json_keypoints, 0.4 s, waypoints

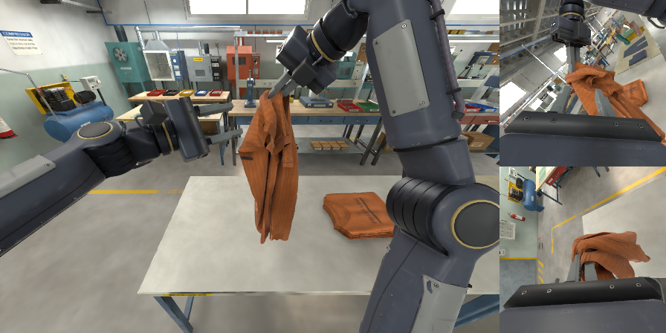R 487 -62 1517, 50 50 -70, 0 -81 -58, 6. L 419 39 1479, 53 -85 3, -53 -35 -77, 48. Base. Head 0 35. Camera 60 0 1609, 82 0 -58, 0 -100 0
{"right": {"points": [426.8, -122.2, 1601.7, 486.8, -51.0, 1524.9, 486.9, -72.3, 1509.7]}, "left": {"points": [355.5, 141.2, 1475.9, 400.7, 27.3, 1453.3, 436.7, 51.2, 1505.1]}, "base": [0.0, 0.0, 0.000], "head": [0.000, 0.612]}

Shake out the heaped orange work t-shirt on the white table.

{"right": {"points": [426.0, -122.0, 1601.6, 486.6, -50.6, 1525.4, 486.8, -72.5, 1509.8]}, "left": {"points": [372.8, 141.0, 1478.5, 415.1, 26.6, 1454.9, 437.4, 40.9, 1513.7]}, "base": [-0.2, -0.1, -0.001], "head": [0.000, 0.620]}
